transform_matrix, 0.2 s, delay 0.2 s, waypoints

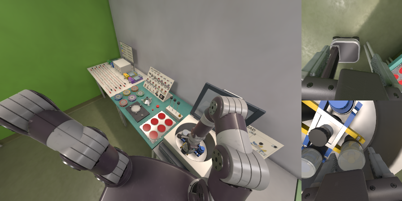R 335 -173 962, 1 0 -100, -99 -17 0, 68. L 102 485 1067, 0 1 -100, 98 -18 0, 94. Base. Camera 18 23 1731, 66 18 -73, 26 -97 0
right matrix: 0.167 -0.986 0.005 0.335 -0.986 -0.167 -0.002 -0.173 0.003 -0.005 -1.000 0.962; gripper: 0.068
left matrix: 0.177 0.984 0.000 0.102 0.984 -0.177 0.009 0.485 0.009 -0.002 -1.000 1.067; gripper: 0.094
base: 0.000 0.000 0.000

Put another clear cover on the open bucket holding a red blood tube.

right matrix: 0.166 -0.986 0.005 0.335 -0.986 -0.166 -0.002 -0.173 0.003 -0.005 -1.000 0.970
left matrix: 0.177 0.984 0.001 0.102 0.984 -0.177 0.010 0.485 0.010 -0.001 -1.000 1.067
